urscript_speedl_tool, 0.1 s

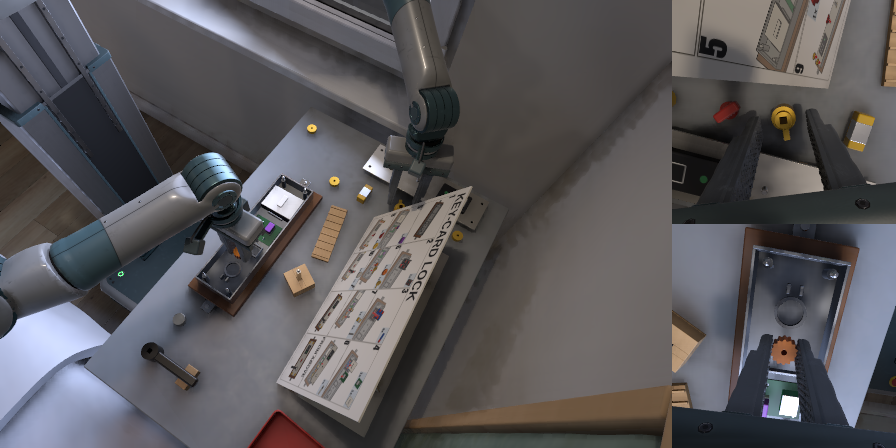R -160 788 334, 0 100 -1, -86 0 51, 24. L 192 789 468, -2 99 -12, -99 0 16, 45. Base. Camera 852, 5 89 45, 100 -5 0

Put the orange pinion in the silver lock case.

speedl(in_tool([0.000, 0.000, 0.000, 0.00, 0.00, 0.00]), a=5) # right
rq_move(228) # right
speedl(in_tool([0.000, 0.000, 0.000, 0.00, 0.00, 0.00]), a=5) # left
rq_move(165) # left
set_base([0.000, 0.000, 0.00])
